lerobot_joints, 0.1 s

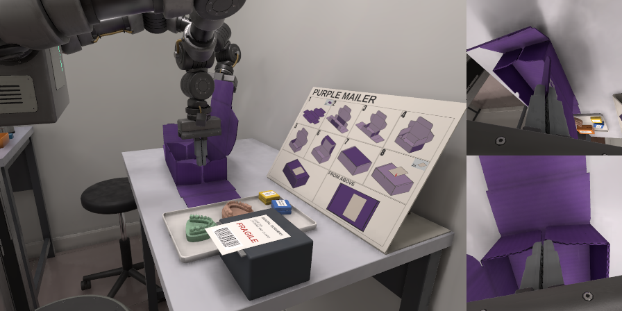R joints 105 14 -122 113 -59 2 96, 461 -127 68, 2 -1 -100, -100 1 -2, 1. L joints 110 5 -138 60 -49 69 26, 592 113 181, -38 -32 -87, 76 -65 -10, 2. Torso joints 706. Base. Camera 221 -893 330, 39 87 -29, 92 -40 0
{"right_j1.pos": 104.8, "right_j2.pos": 14.0, "right_j3.pos": -121.8, "right_j4.pos": 112.8, "right_j5.pos": -59.4, "right_j6.pos": 2.0, "right_j7.pos": 95.8, "right_grip.pos": 1, "left_j1.pos": 109.6, "left_j2.pos": 5.3, "left_j3.pos": -137.6, "left_j4.pos": 59.6, "left_j5.pos": -48.6, "left_j6.pos": 68.5, "left_j7.pos": 26.2, "left_grip.pos": 2, "t1.pos": 706.2, "forward.pos": 0.0, "left.pos": 0.0, "turn_left.pos": 0.0}

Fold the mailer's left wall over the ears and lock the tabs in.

{"right_j1.pos": 104.1, "right_j2.pos": 14.1, "right_j3.pos": -122.2, "right_j4.pos": 112.2, "right_j5.pos": -59.0, "right_j6.pos": 1.5, "right_j7.pos": 95.1, "right_grip.pos": 6, "left_j1.pos": 109.5, "left_j2.pos": 3.8, "left_j3.pos": -139.4, "left_j4.pos": 58.2, "left_j5.pos": -47.6, "left_j6.pos": 69.7, "left_j7.pos": 24.6, "left_grip.pos": 14, "t1.pos": 705.8, "forward.pos": 0.0, "left.pos": 0.0, "turn_left.pos": 0.0}
